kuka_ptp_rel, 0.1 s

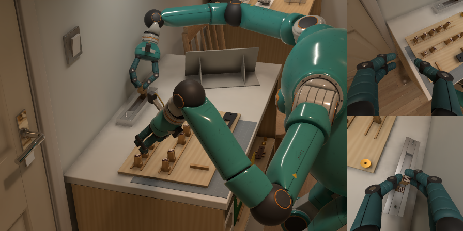R joints 103 63 -66 70 120 -69 9, 652 -150 78, 9 61 -79, 95 19 25, 8, tips 0 -14 145, 12 7 145, -12 15 147. L joints 35 74 36 118 -87 96 -92, 472 369 180, 50 -36 -79, -58 -81 0, 38, tips 0 28 145, 12 -27 146, -12 -27 146. Torso joints 358. Base. Camera 119 1546 943, 21 -85 -49, -97 -22 -4

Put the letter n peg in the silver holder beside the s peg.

R: PTP_REL {A1 -0.51, A2 -0.09, A3 0.06, A4 -0.08, A5 -0.10, A6 0.28, A7 -0.34}
R: GRIP(0.0)
L: PTP_REL {A1 0.02, A2 0.01, A3 -0.05, A4 -0.03, A5 -0.01, A6 -0.02, A7 -0.01}
L: GRIP(38.2)
